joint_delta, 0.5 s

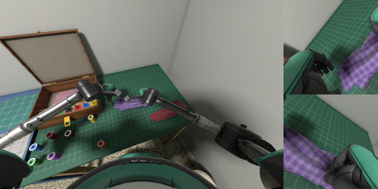R joints 36 26 -62 107 9 -77 59, 455 -5 35, 3 3 -100, 99 11 3, 0, tips 15 38 125, 21 51 126, 4 50 125, -12 47 122, -28 49 109. L joints 24 53 -40 128 26 -75 51, 430 167 98, 0 -1 -100, -100 9 -1, 45, tips 15 -17 124, 21 -77 125, 4 -77 125, -12 -77 121, -28 -79 109. Torso joints 301. Base. Head 0 48. Camera 108 0 550, 61 0 -79, 0 -100 0

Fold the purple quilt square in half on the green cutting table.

R528530513479586570400500t501511497i500494497m500498499r500500500l500500500 L500500500500500500500499t500500500i500500500m500500500r500500500l500500500
